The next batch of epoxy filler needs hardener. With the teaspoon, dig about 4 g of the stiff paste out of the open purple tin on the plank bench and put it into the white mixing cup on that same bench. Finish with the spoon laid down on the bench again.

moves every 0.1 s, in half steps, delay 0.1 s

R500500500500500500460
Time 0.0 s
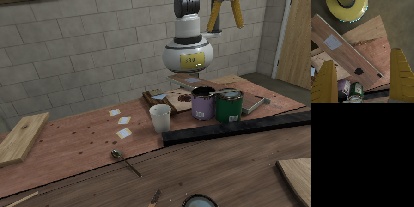C528 R574525462500600500600500505111e545403547

R497500497500502500460
R494500494501504497460
R485502486501508496500
R478502477501514496460
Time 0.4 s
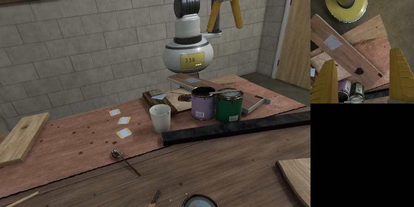C528 R572525460502600500600498502088e545403546

R468502466502520493460
R460502458503526491460
R450504448503532489469
R445504444503534489500
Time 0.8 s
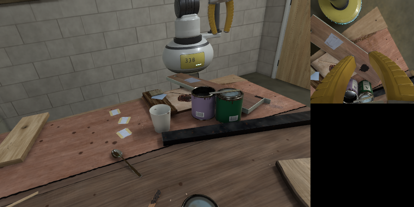C528 R565525452509600502598492485025e546403540

R442504441505536488500
R441504439504538486500
R444504440502538487500
R442504441503538489500
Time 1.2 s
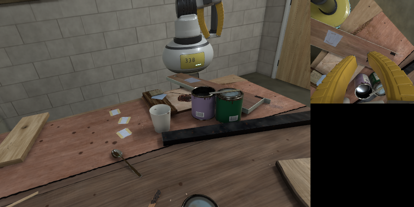C528 R553526440519598501590483459025e545405528

R441504439505538488500
R443506438504536486500
R444504440502536487500
R441504439503538489500
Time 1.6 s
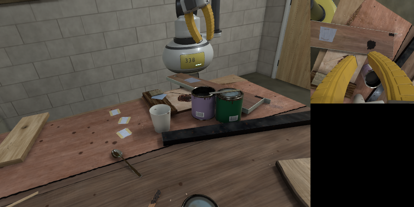C528 R541527427529596498574477437025e540408516

R441504439503538489500
R441504439504538486500
R441504439504538486500
R441504439502536487500
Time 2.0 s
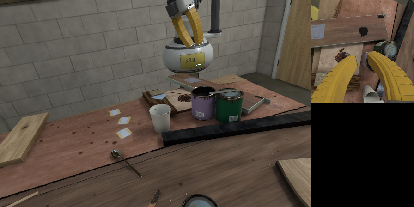C528 R529528415537593493552473419025e533412506

R443504438503536489500
R442504441503536489500
R441504439502538487500
R441504439502538487500
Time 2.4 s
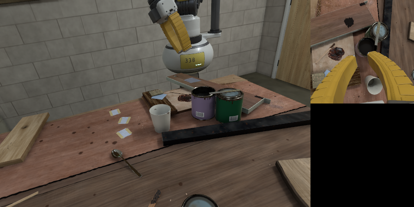C528 R517529402542589485526472408025e526418498

R441504439504538486500
R441504439504538486500
R441504439502538487500
R441504439502538487500
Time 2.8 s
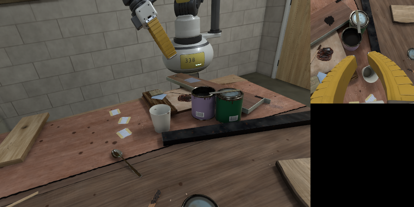C528 R505530389546586476498474404025e519425491

R443504438502536487500
R440506437502538487500
R441506439502538487500
R439504439502538487500
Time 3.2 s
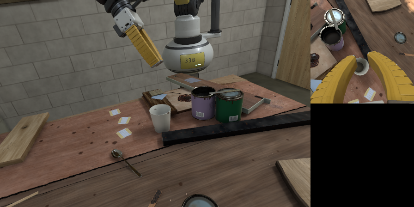C528 R493531376546582466471478407025e512433485

R439504439502538487500
R441504439502538487500
R442502441502538487500
R441504439504538486500
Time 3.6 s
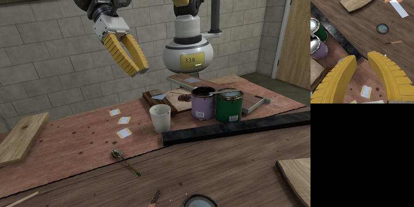C528 R480531364544578456445485418025e506442480

R440504437504538486500
R441504439503538489500
R442504441501538489500
R448504447501534489500
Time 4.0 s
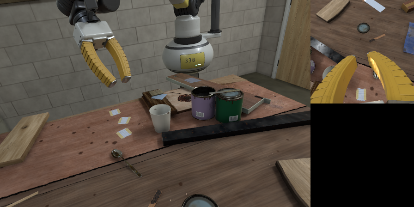C528 R468532351539576448425494434025e501453474

R456504453501528491500
R465502463502522493500
R475502474501518496500
R484502482499512496500
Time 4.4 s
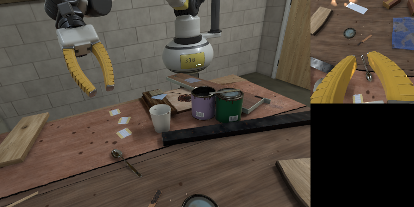C528 R461533343534575443415500448025e498463471

R491500490
R496500495500502500500
hold
hold
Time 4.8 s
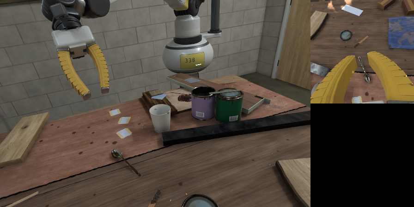C528 R459533342534575443413500450025e497465471

hold
R500502500
R500512500e502510499
R500526500e502524499
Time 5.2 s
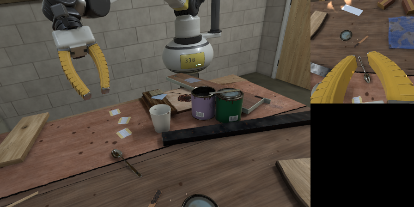C528 R460534342533575442413500450025e498465471

R500540500e502536499
R500550500e500542500
R500544500e500538500
R500534500e501532502
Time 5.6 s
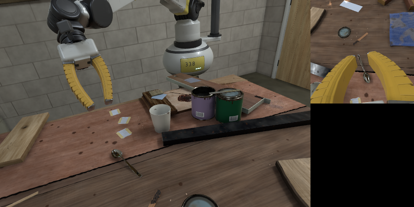C528 R460543342534575442413500450025e497473470

R500528500e501530502
R500530500e503530501
R500528500e501528502
R500528500e503530501
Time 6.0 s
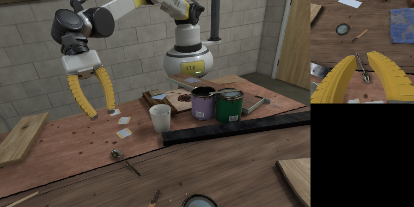C528 R459549342534575442413500450025e497479470

R501530502e501532502
R500534500e501534502
R500536500e501534502
R500534500e501532502
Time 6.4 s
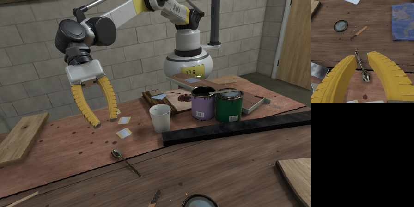C528 R460555342534575442413500450025e497485470

R500532500e502532499
R500530500e501532502
R500532500e501532502
R500530500e501530502
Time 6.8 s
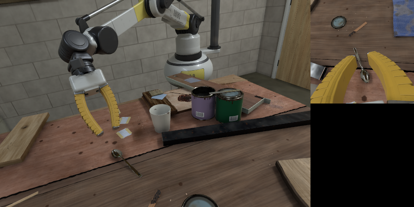C528 R460562342534575442413500450025e497492470

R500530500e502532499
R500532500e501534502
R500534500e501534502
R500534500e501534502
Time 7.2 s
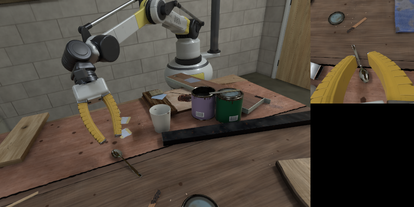C528 R460569342534575442413500450025e497499470

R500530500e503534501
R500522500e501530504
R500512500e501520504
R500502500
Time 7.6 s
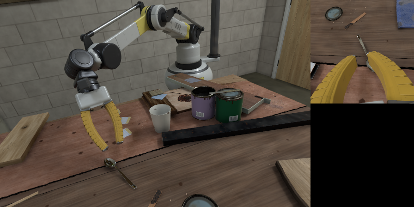C528 R460573342534575442413500450025e498505471

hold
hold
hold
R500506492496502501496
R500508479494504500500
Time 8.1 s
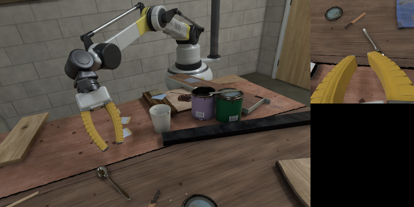C528 R459573342533574442413500450025e498505471

R501516462490506501500
R500520448488508502500
R502524439484510501500
R501526437484510501500
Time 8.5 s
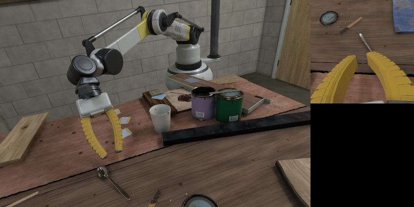C528 R460576334530570436411496454021e498513467

R500528446486510502500
R502526460488508502500
R499524477
R499522490
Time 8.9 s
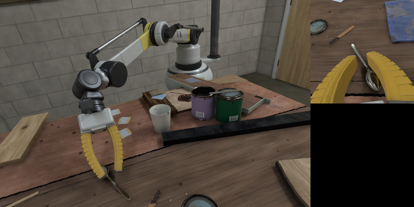C528 R460582324526564428409492460021e499522464

R499518496
R500512500
hold
hold
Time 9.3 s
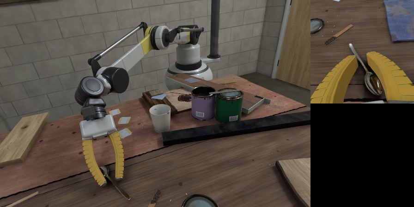C528 R460585323526564428409491460021e499525464

hold
R500500500500500500485
hold
hold
hold
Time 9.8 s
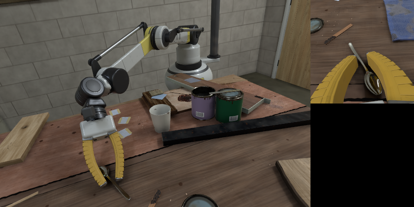C528 R460585323526564428409491460014e499525464

hold
hold
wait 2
R501498502
R501492504
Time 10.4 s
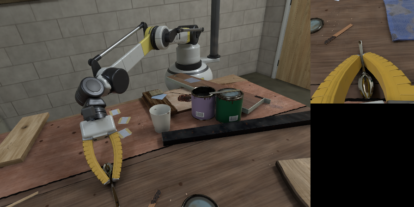C528 R460585323526564428409491460004e499524464

R502486506
R502484508
R502484508
R502488506
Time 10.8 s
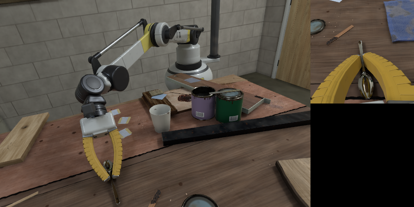C528 R460582324526564427409491460004e499519465

R501494504
R501498502
hold
hold
